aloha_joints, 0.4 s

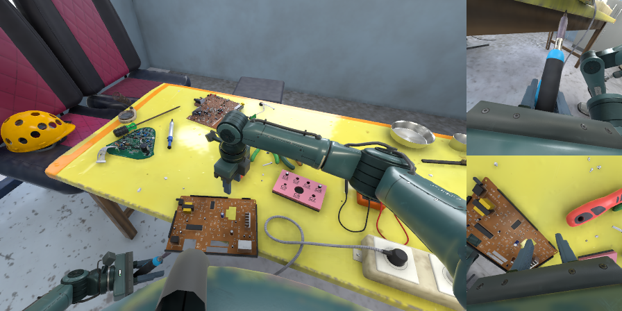R joints 60 21 -72 84 62 -92 8, 487 -77 665, 0 1 -100, 75 -66 -1, 44. L joints 13 35 -48 53 138 -61 -131, 359 173 466, 16 -93 -34, -99 -17 -1, 26. Torso joints 235. Base. Head -10 45. Camera 110 -14 1166, 70 -12 -71, -17 -99 0
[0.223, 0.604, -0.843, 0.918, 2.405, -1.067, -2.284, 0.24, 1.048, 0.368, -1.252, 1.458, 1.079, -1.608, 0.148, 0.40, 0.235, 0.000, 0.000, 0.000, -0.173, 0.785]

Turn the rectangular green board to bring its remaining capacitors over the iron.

[0.223, 0.606, -0.843, 0.923, 2.405, -1.065, -2.281, 0.00, 1.084, 0.152, -1.326, 1.353, 1.070, -1.603, -0.024, 0.40, 0.235, 0.000, 0.000, 0.000, -0.172, 0.785]
